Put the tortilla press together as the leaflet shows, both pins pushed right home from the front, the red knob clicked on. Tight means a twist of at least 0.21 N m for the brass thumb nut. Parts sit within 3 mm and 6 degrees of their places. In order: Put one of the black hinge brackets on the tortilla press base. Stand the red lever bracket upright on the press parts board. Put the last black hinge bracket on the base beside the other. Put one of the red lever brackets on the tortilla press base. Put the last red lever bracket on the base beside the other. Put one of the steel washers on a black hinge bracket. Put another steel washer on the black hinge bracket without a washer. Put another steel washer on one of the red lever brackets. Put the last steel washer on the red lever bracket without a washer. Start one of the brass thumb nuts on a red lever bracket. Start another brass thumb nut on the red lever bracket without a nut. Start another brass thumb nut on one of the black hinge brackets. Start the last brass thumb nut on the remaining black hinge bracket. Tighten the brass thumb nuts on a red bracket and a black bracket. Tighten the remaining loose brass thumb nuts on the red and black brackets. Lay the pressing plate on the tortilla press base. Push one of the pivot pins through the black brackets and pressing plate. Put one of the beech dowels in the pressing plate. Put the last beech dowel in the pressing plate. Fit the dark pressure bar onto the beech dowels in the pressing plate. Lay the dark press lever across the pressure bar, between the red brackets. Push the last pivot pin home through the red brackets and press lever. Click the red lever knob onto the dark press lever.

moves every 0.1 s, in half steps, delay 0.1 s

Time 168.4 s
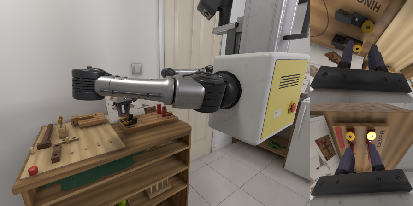C514 R521560488500600500566500425035e601518507 L453570449500600500427500431035e446515368

R495508510500408500500 L495500509500410500500
R494508511500408500500 L495500509500410500500
R493510509500408500500 L495500509500410500500e502494510
R495510509500408500500 L495498509500408500500
R494508513500410500500 L495498509501408502500
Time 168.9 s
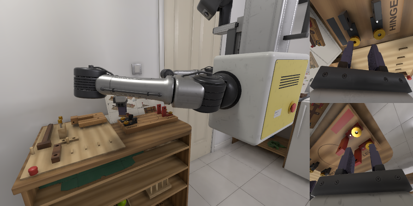C514 R520562490500600500600500502035e600520506 L451570451500600500505500400035e447514371

R492508514500410500500 L495498510500410500500
R492508514500426500500 L494500513500426500500
R491508516500450500500 L492500512500448500500e503494512
R494504513500472500500 L493500509500470500500
R498502505 L496498506500488500500
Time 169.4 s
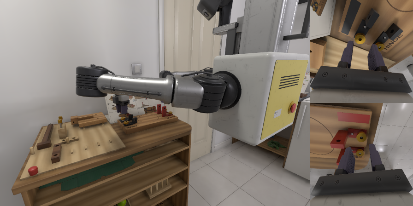C514 R518564494500600500570500571035e598522506 L450570454500600500573500432035e447513373

hold
hold
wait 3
R500502500
hold
hold
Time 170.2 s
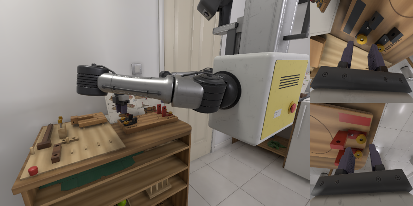C514 R517565495500600500564500576035e598522506 L449569455500600500579500439035e447513374

hold
R500522500 L502518499
R500546500 L502536499
R499556498500498500500 L504540499
R500550500 L503534501
